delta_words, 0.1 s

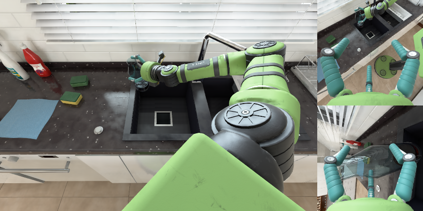R -109 442 560, -68 36 64, 72 52 47, 97. L -308 164 113, 52 54 66, 85 -40 -35, 102. Camera 1547, 0 79 61, 100 0 0

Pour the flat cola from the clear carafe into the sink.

R right 62 down 8 near 10 tipaway 9 ccw 1 tipright 6 close 31 L near 1 tipaway 0
